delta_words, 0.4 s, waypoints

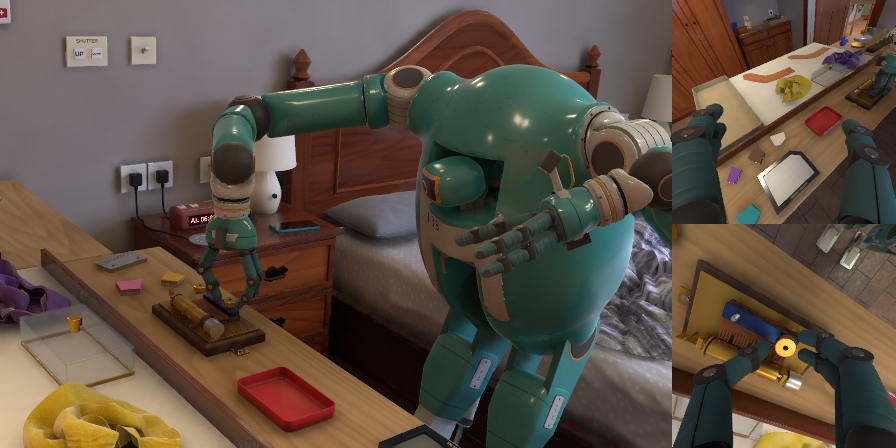R -147 563 1294, 0 100 -1, 94 -1 -33, 30, tips 0 -24 145, 12 24 147, -12 23 147. L 195 323 932, -91 41 -8, -1 17 99, 126, tips 0 75 145, 12 -74 147, -12 -74 147. Base. Camera 630, 2 31 95, 100 -7 0

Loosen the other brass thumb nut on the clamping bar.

R down 2 cw 49 close 11t500505500i500493500m500495500 L near 1 cw 1 B500500500
